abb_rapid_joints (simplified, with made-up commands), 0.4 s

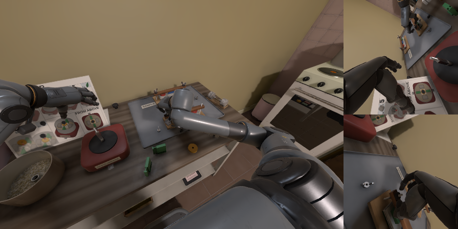R joints 21 58 -32 133 24 -78 31, 540 -202 77, 22 -27 -94, 91 40 10, 16, tips 18 24 108, 26 69 109, 6 44 73, -13 40 65. L joints 39 60 -21 123 67 -67 -25, 600 157 196, 51 10 -86, -31 95 -8, 96, tips 17 13 122, 29 -106 123, 6 -107 125, -18 -107 121. Torso joints 591. Base. Camera 125 -34 509, 65 -29 -70, -41 -91 0
T_ROB_R: MoveAbsJ [21.0,58.2,-31.9,133.5,23.9,-78.0,30.5], v10, fine, tool0;
T_ROB_R: g_MoveTo 15.9;
T_ROB_R: Set_thumb [17.5,23.9,108.0];
T_ROB_R: Set_index [25.9,68.7,109.2];
T_ROB_R: Set_middle [5.6,43.9,73.3];
T_ROB_R: Set_ring [-13.1,40.2,65.3];
T_ROB_L: MoveAbsJ [38.6,59.7,-21.3,122.6,67.2,-67.3,-25.1], v10, fine, tool0;
T_ROB_L: g_MoveTo 96.0;
T_ROB_L: Set_thumb [16.9,12.7,122.0];
T_ROB_L: Set_index [29.1,-106.0,123.5];
T_ROB_L: Set_middle [5.6,-106.9,124.6];
T_ROB_L: Set_ring [-18.0,-107.0,121.0];
Set_torso [590.6];
Set_base [0.0,0.0,0.0];

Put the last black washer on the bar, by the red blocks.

T_ROB_R: MoveAbsJ [17.8,63.4,-22.8,137.3,36.8,-73.2,21.4], v100, fine, tool0;
T_ROB_R: g_MoveTo 15.3;
T_ROB_R: Set_thumb [17.4,24.2,108.0];
T_ROB_R: Set_index [26.0,67.8,109.2];
T_ROB_R: Set_middle [5.6,43.4,74.6];
T_ROB_R: Set_ring [-13.1,40.2,66.7];
T_ROB_L: Set_thumb [16.8,12.6,122.0];
T_ROB_L: Set_index [29.1,-105.9,123.5];
